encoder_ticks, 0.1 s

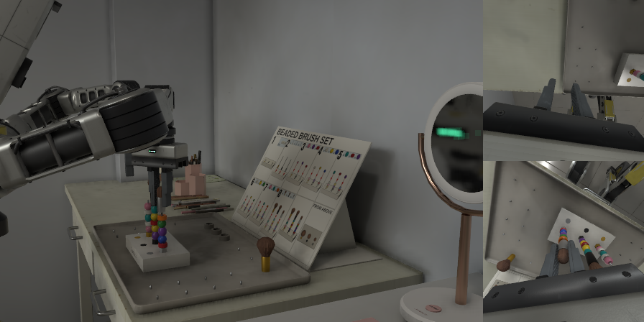R joints 110 27 -92 105 -71 92 -147, 386 -63 898, 0 0 -100, -71 70 0, 17. L joints 126 65 -107 120 -69 97 -130, 353 266 907, 0 0 -100, -7 -100 0, 30. Torso joints 241. Base. Camera 227 -1116 1147, 30 94 -16, 95 -30 0
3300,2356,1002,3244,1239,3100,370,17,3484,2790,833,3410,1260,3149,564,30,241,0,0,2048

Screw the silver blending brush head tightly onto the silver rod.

3294,2359,999,3249,1232,3095,371,0,3484,2790,833,3410,1260,3149,564,30,241,0,0,2048
